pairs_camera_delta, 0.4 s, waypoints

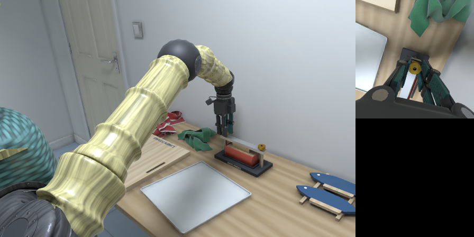R 207 51 1325, 9 91 40, 74 -33 59, 26. Base. Camera 730, -9 -91 -41

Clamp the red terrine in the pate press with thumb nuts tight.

position x=+0 y=+0 z=+0 rotation rx=+0.0 ry=+0.7 rz=+0.4 grip=+18 | base forward=+0 left=+0 turn_left=+0.0
